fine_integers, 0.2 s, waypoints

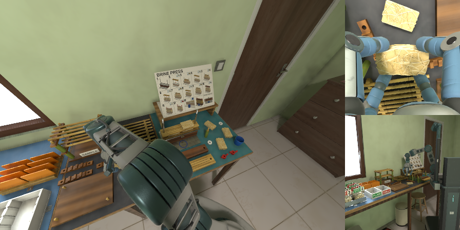R 126 519 143, -1 1 -100, 17 98 1, 62, tips 0 -40 157, 41 0 158, 0 41 157, -40 0 158. Base. Head 25 45. Camera 13 198 706, 64 30 -71, 42 -91 0
12596,51882,14275,-2747,-31226,-99,6193,0,-4032,15716,4074,0,15781,0,4061,15736,-4016,0,15774,0,0,0,4374,7840

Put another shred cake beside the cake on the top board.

12043,50502,17660,-2768,-31265,15,4845,0,-3887,15695,3873,0,15681,0,3861,15736,-3835,0,15751,0,0,2,4372,7841
